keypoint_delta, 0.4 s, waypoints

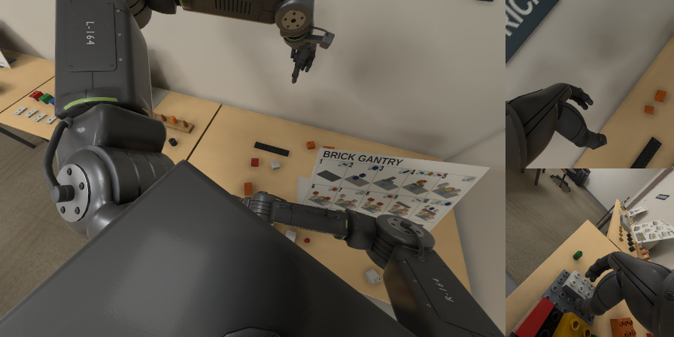R -72 604 142, -1 100 0, -92 -1 39, 39, tips 13 12 104, 18 63 105, 6 63 105, -8 36 48, -19 34 44. L 137 296 474, -1 100 -1, -56 -1 -83, 54, tips 12 -6 104, 20 -73 105, 5 -72 105, -8 -34 55, -18 -33 50. Base. Camera 1415, 0 88 48, 100 0 0

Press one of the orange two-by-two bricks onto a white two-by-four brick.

R548364500504499497494499504t500498501i501504501m500505501r500498506l501499504 L597617486524502488482500517t500500500i500500500m500500500l501500500 B500500500
